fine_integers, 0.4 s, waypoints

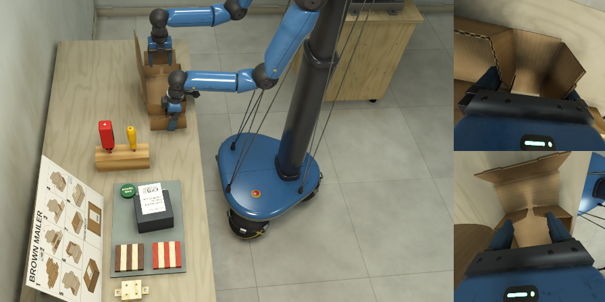R 525 -138 83, 1 0 -100, -100 0 -1, 69. L 511 129 20, 14 -7 -99, 0 100 -7, 94. Base. Camera 608 1436 1463, -16 -60 -78, -98 17 7
52489,-13794,8264,-22196,22159,-97,6902,51060,12941,2004,-64,29984,-1049,9400,0,0,0

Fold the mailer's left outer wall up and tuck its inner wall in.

52004,-13886,7062,-22230,22183,22,7002,51240,11915,2443,14,30001,-1653,9400,-20,44,0
